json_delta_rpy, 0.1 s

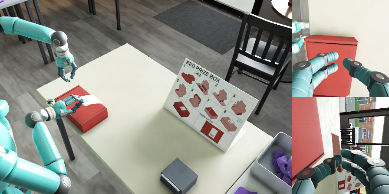R 466 -82 970, 97 1 -25, 25 -1 97, 0, tips 0 -5 145, 12 8 146, -12 8 146. L 528 103 972, -1 -4 -100, 100 2 -1, 7, tips 0 13 146, 12 -12 146, -12 -12 146. Base. Camera 67 -922 1913, 50 49 -72, 71 -70 2

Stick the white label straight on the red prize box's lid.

{"right": {"position": {"x": -0.1, "y": 19.9, "z": 0.1}, "rotation": {"roll": -0.1, "pitch": 0.3, "yaw": 0.1}}}
